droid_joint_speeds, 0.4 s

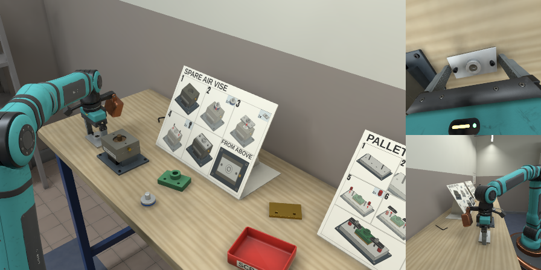R joints -40 7 98 0 74 45, 570 426 894, 0 0 -100, 10 100 0, 110. Camera -73 -764 1678, 61 60 -52, 69 -72 -3

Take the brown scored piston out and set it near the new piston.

[0.04, -0.08, -0.20, 0.00, 0.28, -0.04, 0.00]
